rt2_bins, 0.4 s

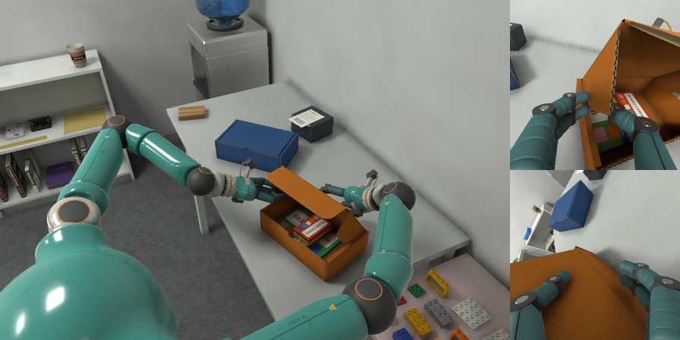R 695 -6 100, 5 80 -59, 57 -51 -65, 71, tips 0 -44 146, 12 43 147, -12 43 147. L 597 107 107, 83 -33 -45, -29 -94 16, 15, tips 0 16 146, 12 -16 147, -12 -16 146. Base. Camera 32 -522 855, 48 62 -62, 77 -64 -4

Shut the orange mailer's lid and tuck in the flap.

0 128 128 128 128 128 128 113 128 128 128 128 128 128 128 128 128 122 132 130 129 129 128 207 128 132 128 128 125 128 128 126 128 128 128 128
